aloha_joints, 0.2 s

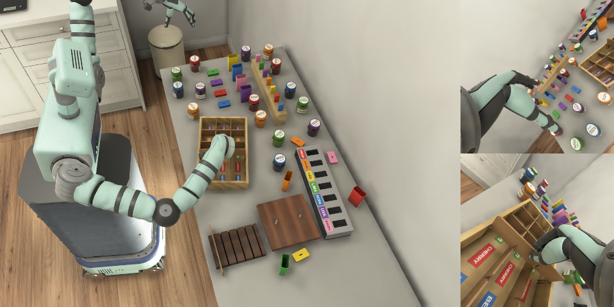R joints 79 39 -51 80 116 -78 -13, 569 -24 932, 5 4 -100, 10 99 5, 0, tips 12 35 104, 18 45 105, 3 45 105. L joints 21 136 15 97 150 -83 47, 440 345 1248, 0 0 -100, -100 0 0, 81, tips 13 10 103, 18 -89 104, 3 -90 105. Torso joints 198. Base. Camera 520 -878 2158, 5 56 -82, 100 -9 0
[0.374, 2.373, 0.261, 1.697, 2.622, -1.457, 0.826, 1.00, 0.013, 0.010, 0.103, 0.018, -0.089, 0.104, 0.003, -0.090, 0.105, 1.371, 0.684, -0.899, 1.400, 2.030, -1.366, -0.232, 0.00, 0.012, 0.035, 0.104, 0.018, 0.045, 0.105, 0.003, 0.045, 0.105, 0.198, 0.000, 0.000, 0.000]

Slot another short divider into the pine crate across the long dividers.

[0.374, 2.373, 0.261, 1.697, 2.623, -1.457, 0.826, 1.00, 0.013, 0.010, 0.103, 0.018, -0.089, 0.104, 0.003, -0.090, 0.105, 1.368, 0.669, -0.900, 1.363, 2.052, -1.378, -0.248, 0.01, 0.014, 0.050, 0.098, 0.017, 0.034, 0.100, 0.004, 0.039, 0.101, 0.198, 0.000, 0.000, 0.000]
